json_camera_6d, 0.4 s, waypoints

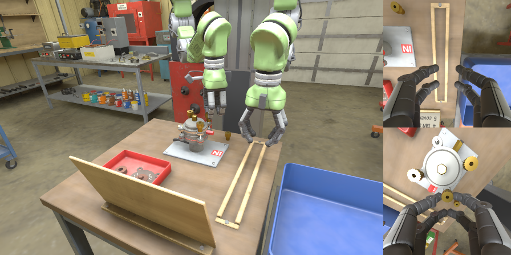R 76 -49 712, 5 88 47, -15 -46 88, 17, tips 18 -15 146, 18 17 147, -18 7 144, -18 -7 144. L 188 26 580, 5 88 47, 89 18 -42, 31, tips 19 24 146, 18 -24 146, -18 -24 147, -18 24 146. Base. Camera 1251, -5 -88 -47
{"right": {"position": [0.076, -0.049, 0.712], "rotation": [-0.987, 0.117, -0.108, -0.150, -0.459, 0.876], "gripper": 0.017, "thumb": [0.018, -0.015, 0.146], "index": [0.018, 0.017, 0.147], "middle": [-0.018, 0.007, 0.144], "ring": [-0.018, -0.007, 0.144]}, "left": {"position": [0.188, 0.026, 0.580], "rotation": [0.452, -0.439, 0.776, 0.891, 0.175, -0.420], "gripper": 0.031, "thumb": [0.019, 0.024, 0.146], "index": [0.018, -0.024, 0.146], "middle": [-0.018, -0.024, 0.147], "ring": [-0.018, 0.024, 0.146]}, "base": [0.000, 0.000, 0.000]}

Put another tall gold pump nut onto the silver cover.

{"right": {"position": [0.070, -0.041, 0.699], "rotation": [-0.700, -0.305, 0.646, 0.712, -0.366, 0.599], "gripper": 0.002, "thumb": [0.018, -0.012, 0.145], "index": [0.019, 0.011, 0.145], "middle": [-0.018, 0.008, 0.144], "ring": [-0.018, -0.008, 0.144]}, "left": {"position": [0.188, 0.026, 0.580], "rotation": [0.452, -0.439, 0.776, 0.891, 0.176, -0.419], "gripper": 0.031, "thumb": [0.019, 0.023, 0.146], "index": [0.018, -0.023, 0.146], "middle": [-0.018, -0.024, 0.147], "ring": [-0.018, 0.023, 0.146]}, "base": [0.000, 0.000, 0.000]}
